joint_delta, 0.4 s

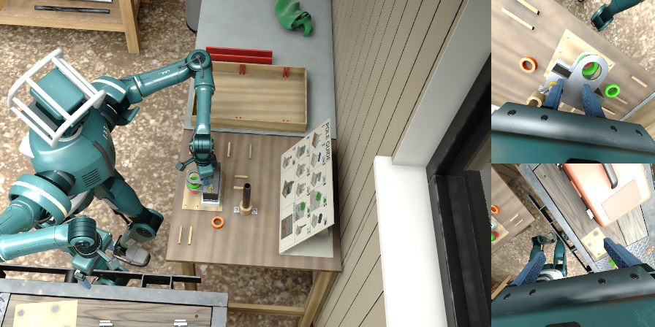R joints -5 127 33 102 -48 103 -150, 342 -338 411, 0 0 -100, 0 -100 0, 110. L joints 104 48 -108 117 -85 79 105, 400 185 128, 0 0 -100, -62 79 0, 36. Torso joints 392. Base. Camera 895 -753 1871, -19 51 -84, 92 39 4

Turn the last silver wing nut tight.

R500499500500499500500500 L509503484467507492716499 B500500500
